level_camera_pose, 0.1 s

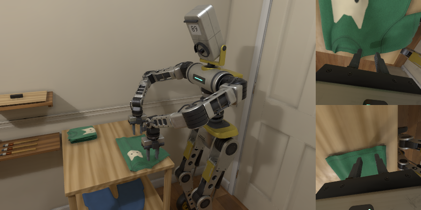R -116 663 1212, 0 100 0, 92 0 40, 36. L -12 665 944, 0 100 0, 92 0 39, 37. Base. Camera 1488, 1 36 93, 100 -2 0
R471666553500600500592500540036 L497666486500600500592500539037 B500500500

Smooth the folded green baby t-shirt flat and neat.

R473668554500600500592500540036 L498668486500600500592500539037
